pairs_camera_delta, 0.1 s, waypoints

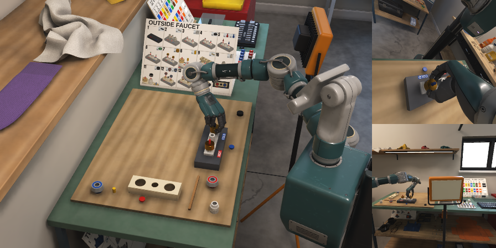R 109 9 1749, 2 79 61, 61 47 -64, 27, tips 15 23 125, 24 65 126, 7 64 125, -10 43 56, -22 42 51. Base. Camera 1152, 0 -80 -60

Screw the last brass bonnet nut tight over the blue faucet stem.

position x=-1 y=+1 z=+0 rotation rx=+0.4 ry=+10.5 rz=+8.5 grip=-14 thumb thumb_x=+4 thumb_y=+29 thumb_z=-9 index index_x=-3 index_y=-15 index_z=-5 middle middle_x=-1 middle_y=-13 middle_z=-6 ring ring_x=+0 ring_y=-1 ring_z=+1 little little_x=+0 little_y=+0 little_z=+0 | base forward=+0 left=+0 turn_left=+0.0
